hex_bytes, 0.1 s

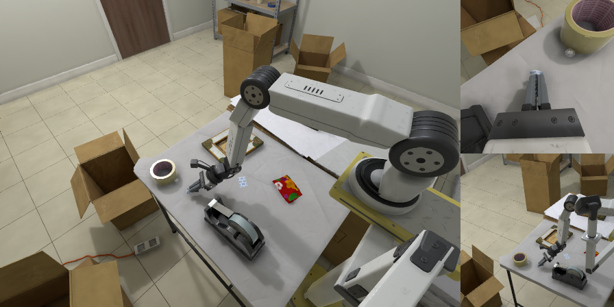R -143 726 443, -80 58 -17, -21 0 98, 2. Camera 763, 0 76 65, 100 0 0

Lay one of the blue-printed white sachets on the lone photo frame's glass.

82F81A7BD800800800FFF
